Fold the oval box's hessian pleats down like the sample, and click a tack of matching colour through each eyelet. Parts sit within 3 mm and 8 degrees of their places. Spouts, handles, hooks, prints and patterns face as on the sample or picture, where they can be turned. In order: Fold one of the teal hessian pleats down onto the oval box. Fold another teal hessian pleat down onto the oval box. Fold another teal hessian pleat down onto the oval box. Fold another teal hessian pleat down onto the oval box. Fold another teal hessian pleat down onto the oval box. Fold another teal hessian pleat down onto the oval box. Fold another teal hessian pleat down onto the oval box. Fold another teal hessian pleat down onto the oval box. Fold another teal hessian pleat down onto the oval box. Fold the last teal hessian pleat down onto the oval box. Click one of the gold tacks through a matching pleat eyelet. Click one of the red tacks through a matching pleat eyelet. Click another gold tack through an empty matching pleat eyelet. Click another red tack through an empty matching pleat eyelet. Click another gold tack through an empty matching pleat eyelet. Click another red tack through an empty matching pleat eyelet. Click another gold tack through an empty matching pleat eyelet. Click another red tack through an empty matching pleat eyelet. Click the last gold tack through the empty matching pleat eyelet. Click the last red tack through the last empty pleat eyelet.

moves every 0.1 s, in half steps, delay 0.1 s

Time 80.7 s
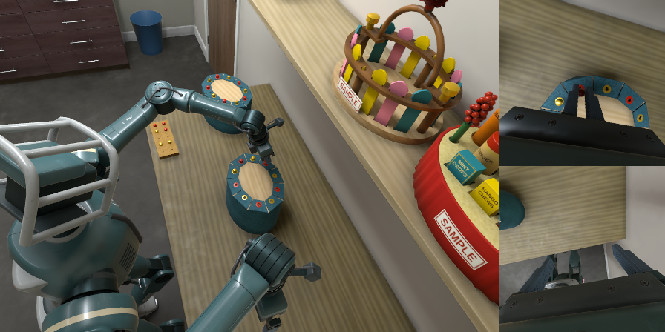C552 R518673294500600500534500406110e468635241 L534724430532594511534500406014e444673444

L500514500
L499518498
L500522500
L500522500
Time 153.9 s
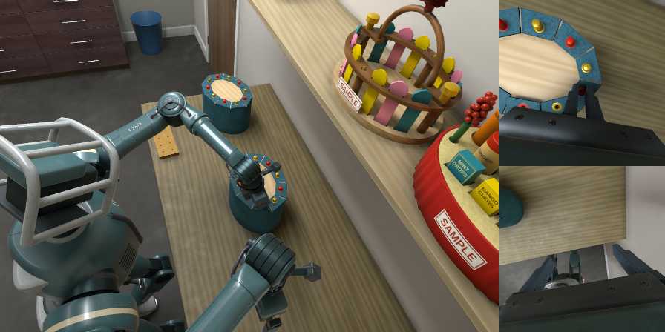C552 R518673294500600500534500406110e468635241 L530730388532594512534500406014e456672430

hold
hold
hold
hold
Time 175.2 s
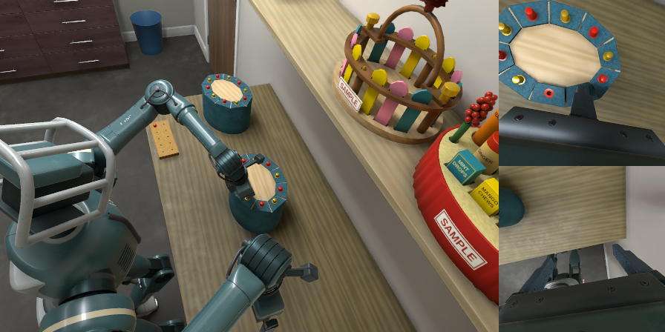C552 R517673293501600501534500406110e468635241 L518728393535593512534500406000e447668439

L501476502
L502464499
L499474498500500500500
hold
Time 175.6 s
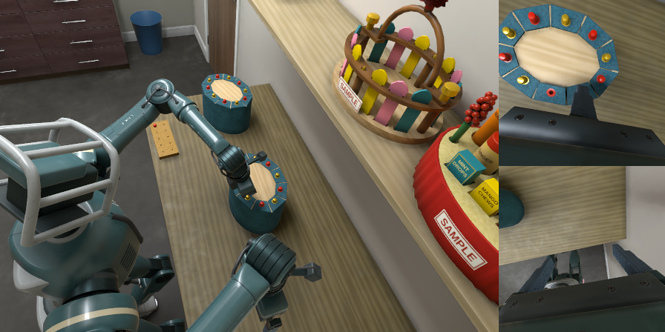C552 R518673294500600500534500406110e468636241 L518724393532594512534500406000e447667439

hold
hold
hold
L499516498
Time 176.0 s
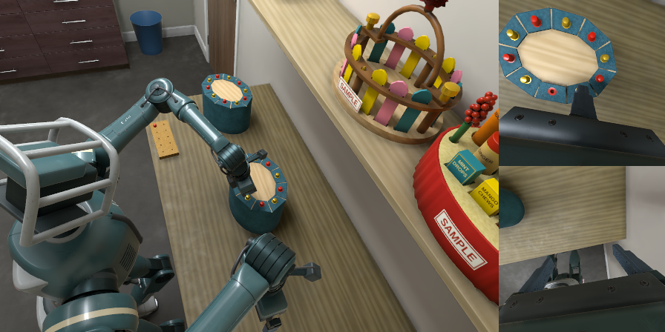C552 R518673294500600500534500406110e468635241 L518723393532594512534500406000e447666438

L497530499
L497528499
L501514502
L501506502
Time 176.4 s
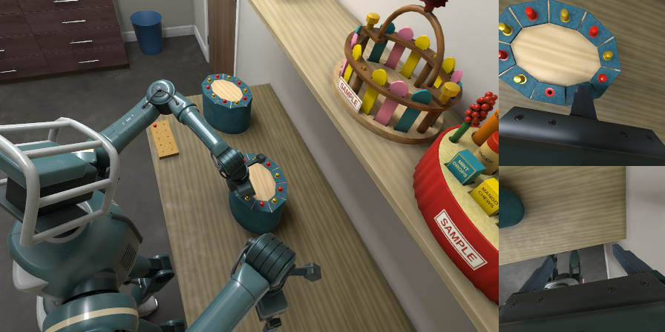C552 R518673294500600500534500406110e468635241 L518728393532594512534500406000e447668439

L502504503
L501506502
L501510502
hold
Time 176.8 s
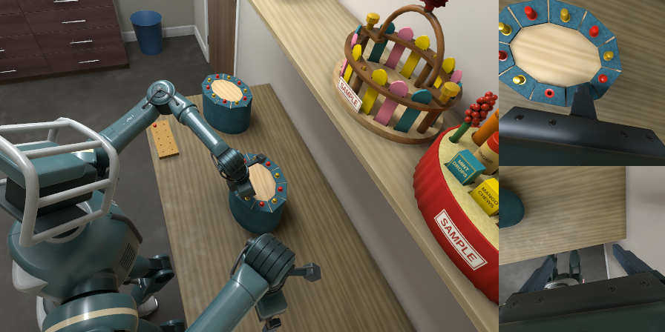C552 R518673294500600500534500406110e468635241 L518728393532594512534500406000e447668439

hold
L504534502
L505554504
L505558504
L505554504
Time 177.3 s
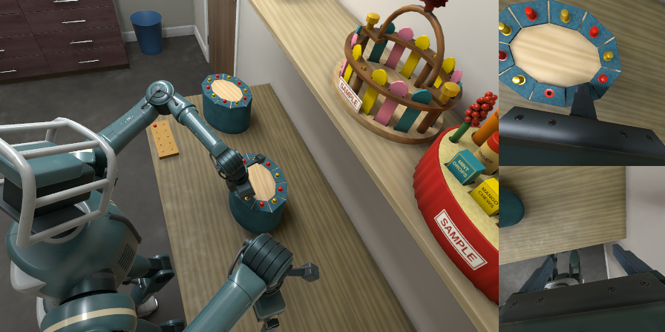C552 R517672293501600501534500406110e468635241 L518728393534593512534499406000e447669439

L504524502
L501494502
L501476502
L503464501
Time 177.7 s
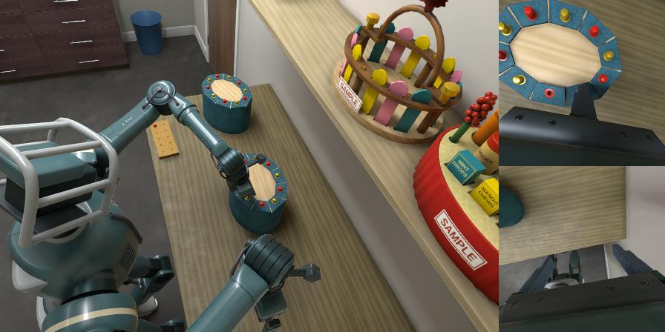C552 R518673294500600500534500406110e468636241 L518728393532594512534500406000e447669439

L499476498
Le497490499
L500500500
hold
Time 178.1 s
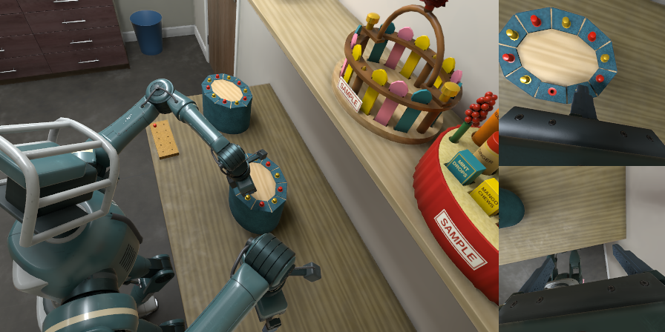C552 R518673294500600500534500406110e468635241 L518723393532594512534500406000e447667439

hold
L499514498
L496528498
L497526499
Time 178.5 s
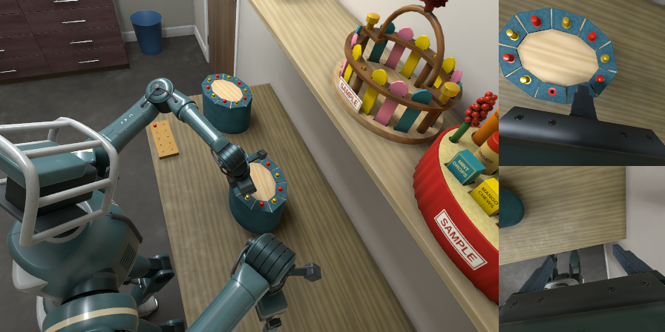C552 R518673294500600500534500406110e468635241 L518724393532594512534500406000e447667439

L500514500
L501508502
hold
L502506503
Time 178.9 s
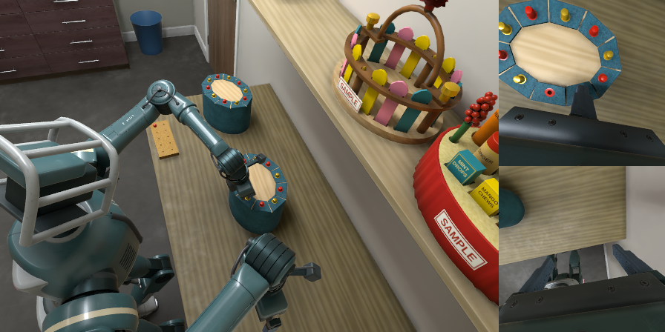C552 R518673294500600500534500406110e468635241 L518728393532594512534500406000e447668439

L501508502
hold
hold
L504534502
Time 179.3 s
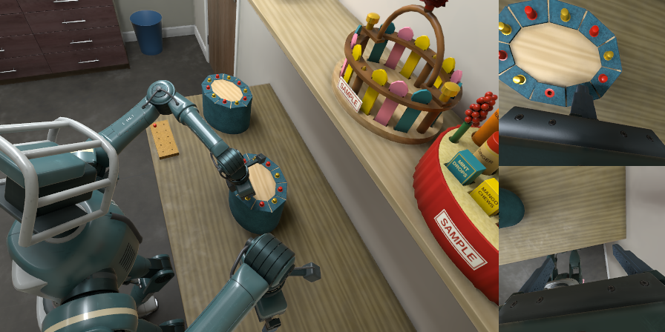C552 R518673294500600500534500406110e468635241 L518728393532594512534500406000e447668439

L507556503
L507560503
L505556504
L504526502
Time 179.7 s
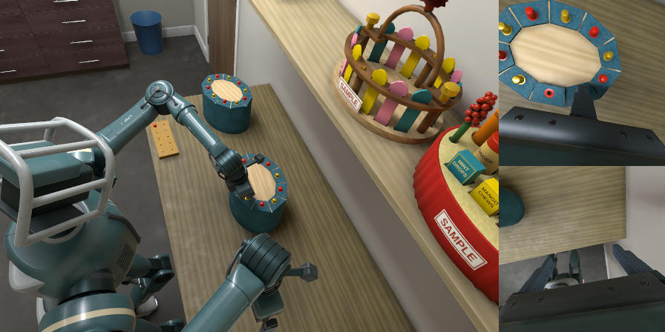C552 R517672293501600501534500406110e468635241 L518728393535593512534499406000e447669439

L501492502
L501474502
L503464501e493478497
L499476498
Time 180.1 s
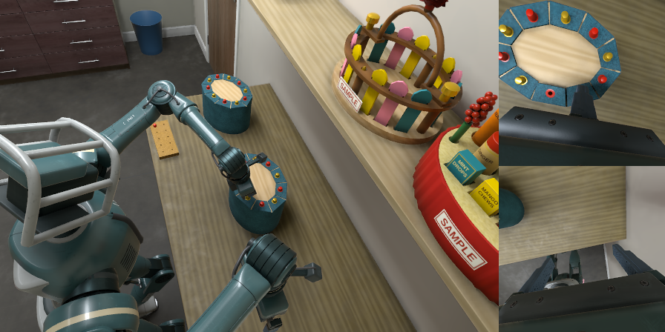C552 R518673294500600500534500406110e468635241 L519726393532594512534500406000e447668439

hold
hold
hold
hold
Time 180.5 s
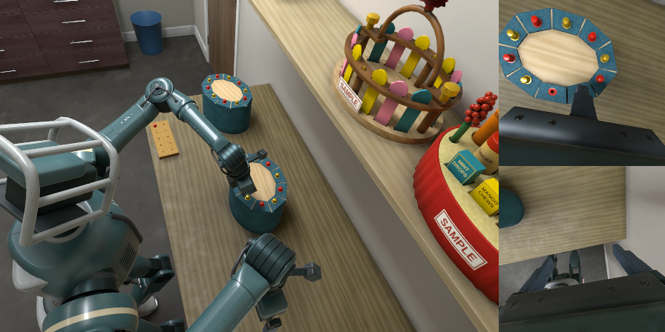C552 R518673294500600500534500406110e468635241 L518723393532594512534500406000e447666438

L496508498
L493516497500500500534
L494514499
hold
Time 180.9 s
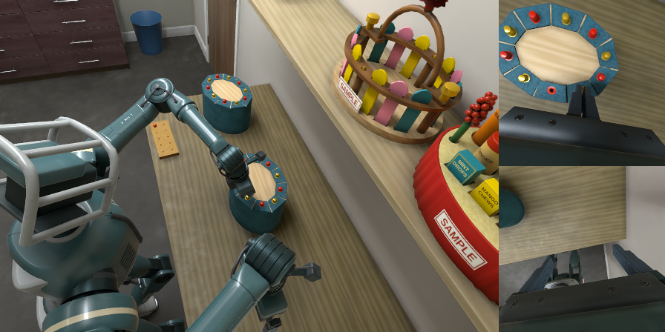C552 R518673294500600500534500406110e468635241 L517725393532594512534500406008e447666439

hold
hold
hold
L500502500
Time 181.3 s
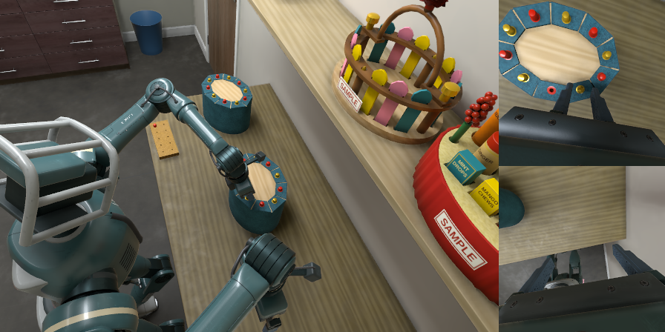C552 R518673294500600500534500406110e468635241 L517725393532594512534500406034e447667439

L500514500
L500528500
L498528501
L500518500
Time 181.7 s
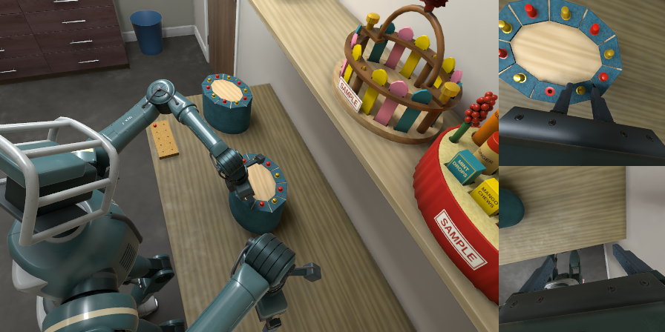C552 R518673294500600500534500406110e468635241 L517729393532594512534500406034e447668439

hold
L500502500
L500500500500500500466
hold
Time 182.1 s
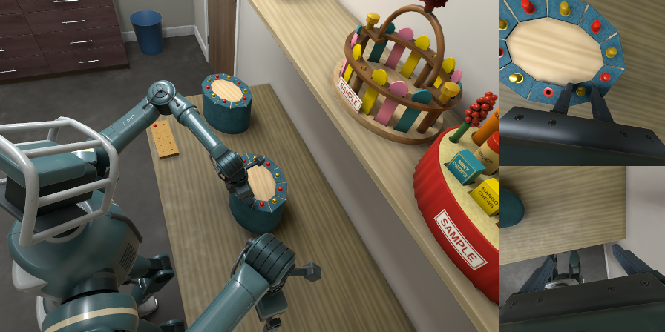C552 R518673294500600500534500406110e468635241 L517730393532594512534500406033e447669439

hold
hold
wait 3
L500494500
L500490500
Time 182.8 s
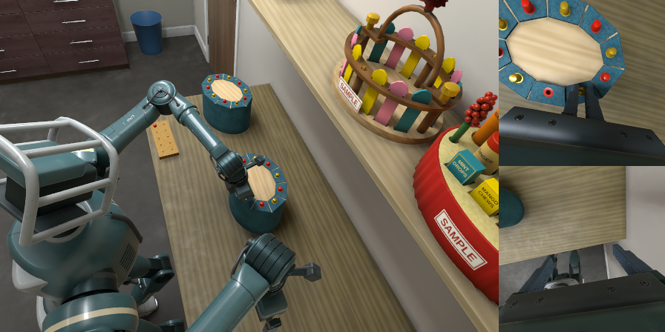C552 R518673294500600500534500406110e468635241 L517730393532594512534500406013e447669439

L500490500
hold
hold
hold
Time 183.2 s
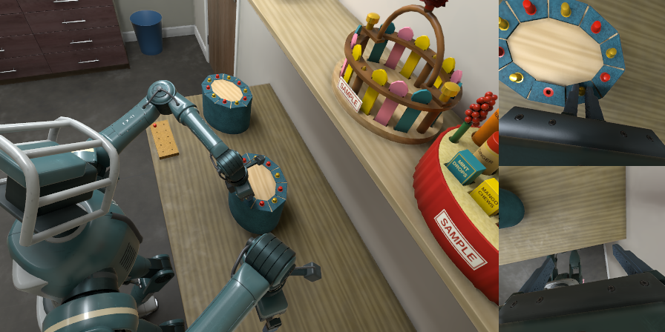C552 R518673294500600500534500406110e468635241 L517730393532594512534500406013e447669439

hold
L499502498
L499506498500500500513
hold
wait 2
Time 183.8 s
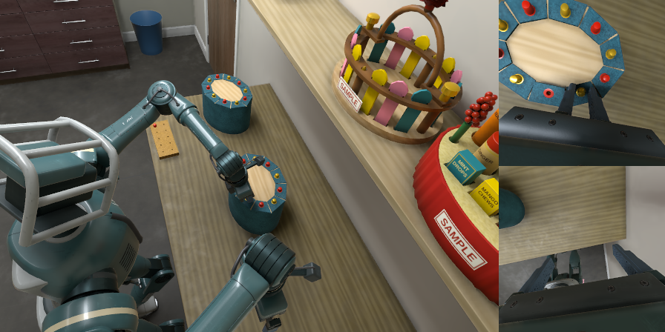C552 R518673294500600500534500406110e468635241 L517730393532594511534500406026e447669439

L498498501
L499474503500494500500
L494450509500490500500
L470450532500488500500
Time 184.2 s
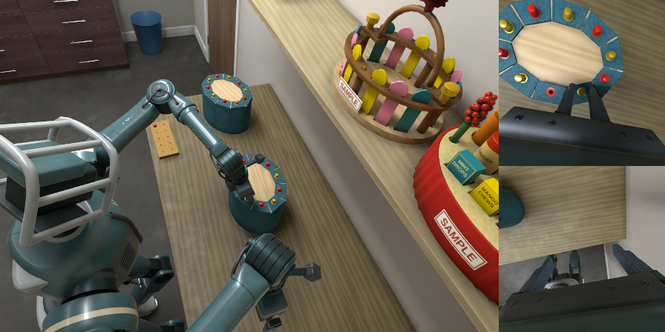C552 R518673294500600500534500406110e468635241 L517726393532594512536500407026e447668439

L445464560500486500500
L430482578500486500500
L425494581500486500500e414500555
L425500581500486500500
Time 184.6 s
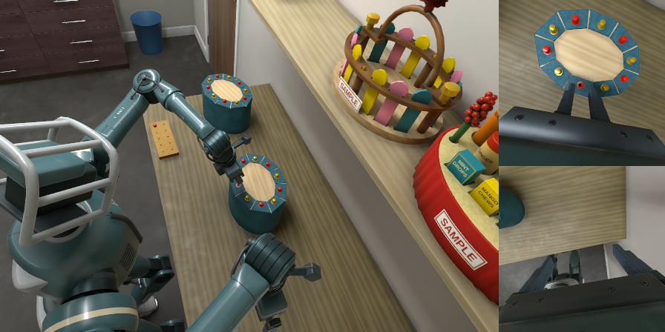C552 R518673294500600500534500406110e468635241 L505720406531594515545500411026e436665447

L425500581501486502500
L426502583501486502500
L426502583501486502500
L425504581499488503500
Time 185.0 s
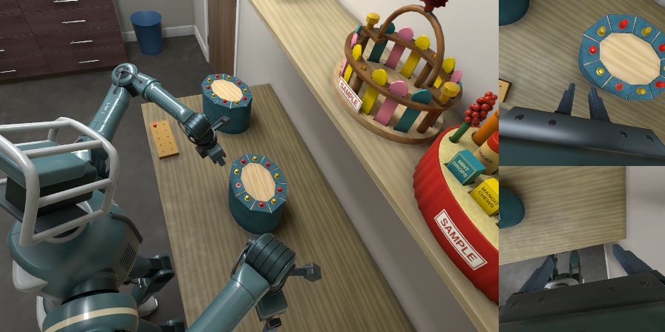C552 R518673294500600501534500406110e468635241 L489720424529594519554500416026e416669458

L425504581500488500500
L425506581500486500500
L425506581501486502500
L428508582501486502500
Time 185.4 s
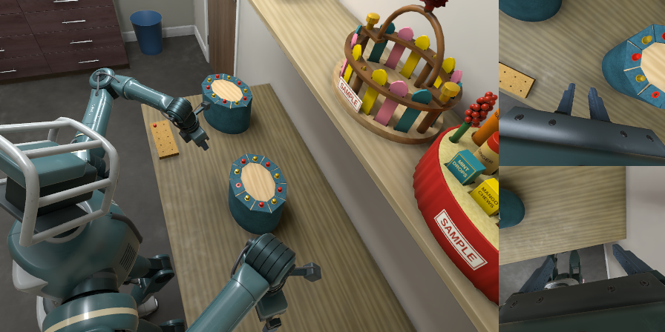C552 R518673294500600501534500406110e468635241 L473721442527594521562499422026e394679463

L427510580501486502500
L425514581500486500500
L425516581500486500500
L425518581501486502500
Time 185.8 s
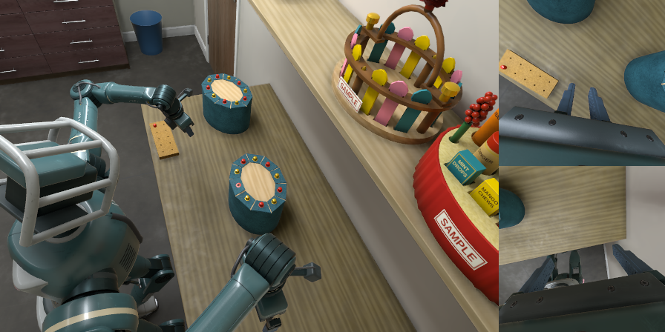C552 R518673294500600501534500406110e468635241 L457724459525594523570499428026e375691462

L429520579501488502500e441556473
L429524579501486502500
L429530579502486499500
L428534577501486502500
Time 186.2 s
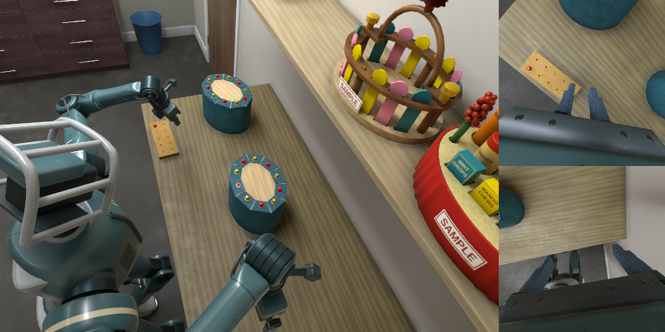C552 R518673294500600500534500406110e468635241 L442729476522594526577500436026e361703456

L429538576501486502500e460536468
L433546574503486501500e465532470
L435552570502486499500e468526470
L439560565500486500500e473520475
